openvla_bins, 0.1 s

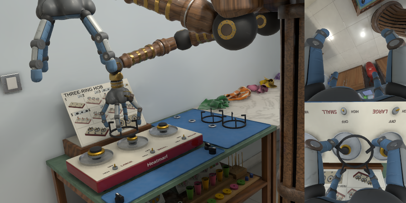R -145 104 1485, 11 96 25, -99 8 12, 139, tips 0 -80 179, 79 -1 179, 0 78 179, -79 -1 179. L -183 -85 718, 10 96 25, 51 -27 82, 195, tips 0 110 179, 110 0 179, 0 -110 179, -110 0 179. Base. Camera 661, -10 -96 -25

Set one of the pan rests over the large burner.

113 132 117 128 128 128 162 128 128 128 128 128 128 128 128 128 128 128 128 128 128 128 128 128 128 255 128 128 128 128 128 128 128 128 128 128 128 128 128 128 128
